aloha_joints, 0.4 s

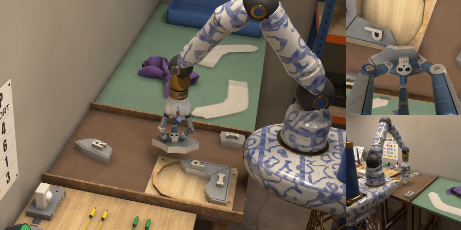R joints -19 32 -23 118 22 34 -3, 459 -1 103, -1 0 -100, 96 -27 -1, 32, tips 0 -24 146, 23 13 146, -19 11 146. Torso joints 579. Base. Camera 255 1440 1083, 13 -84 -53, -98 -20 9
[-0.337, 0.567, -0.402, 2.063, 0.378, 0.594, -0.051, 0.23, 0.000, -0.024, 0.146, 0.023, 0.013, 0.146, -0.019, 0.011, 0.146, 0.579, 0.000, 0.000, 0.000]

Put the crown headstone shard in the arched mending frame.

[-0.318, 0.539, -0.220, 2.063, 0.216, 0.569, -0.446, 0.12, 0.000, -0.016, 0.143, 0.012, 0.007, 0.142, -0.010, 0.005, 0.142, 0.579, 0.000, 0.000, 0.000]
